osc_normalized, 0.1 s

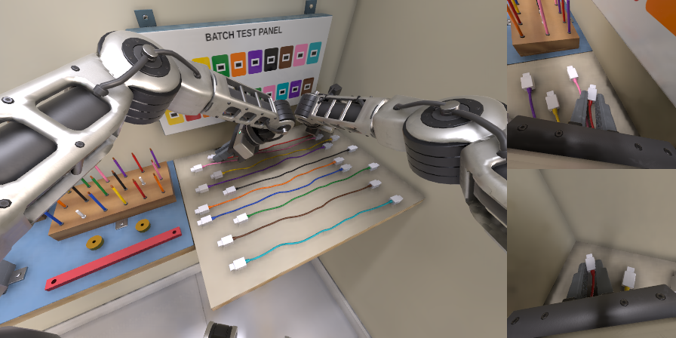R 721 -132 19, 67 -36 -64, -47 -88 1, 15. L 521 174 23, -2 76 -64, 100 3 0, 15. Base. Head 9 46. Camera 121 13 396, 69 11 -71, 15 -99 0

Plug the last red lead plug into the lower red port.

[-0.052, -0.026, 0.070, -0.001, 0.000, 0.014, 1.00, -0.047, -0.034, 0.073, -0.008, -0.001, -0.016, 1.00, 0.000, 0.000, 0.000, 0.000, 0.000]
